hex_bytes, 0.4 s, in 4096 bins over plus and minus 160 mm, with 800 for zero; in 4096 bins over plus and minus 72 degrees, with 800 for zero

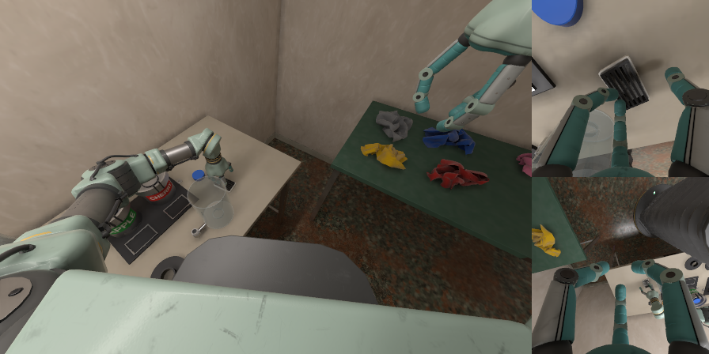R 287 170 252, 0 100 0, -99 0 -16, 38, tips 0 -27 147, 24 13 147, -23 14 147. L -199 659 453, -1 100 0, 45 1 89, 50, tips 0 76 147, 10 -6 147, -10 -6 147. Base. Camera 1526, 0 81 59, 100 0 0

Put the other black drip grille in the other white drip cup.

800800800800800800BBA8008008008008008008008008007EB6C39357EF7FA7F2A6780081A7FF800800800800800800800800800
